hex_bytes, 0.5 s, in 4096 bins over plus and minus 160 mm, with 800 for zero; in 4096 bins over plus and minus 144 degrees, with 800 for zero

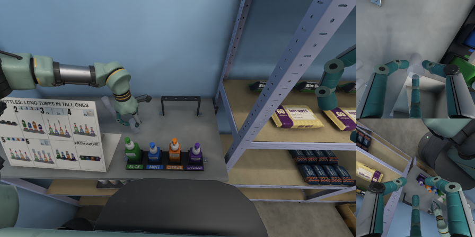R 227 131 117, 0 100 0, -100 0 -5, 45, tips 0 -31 147, 26 15 146, -26 15 146. L -205 498 405, 0 100 0, 75 0 -66, 33, tips 0 24 146, 22 -12 146, -21 -12 146. Base. Camera 1446, 0 76 65, 100 0 0

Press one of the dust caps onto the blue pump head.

8037FD800800800800AEC800800800800800800800800800724CE037C800800800E088007F27F17DE81C7E58238107E3800800800
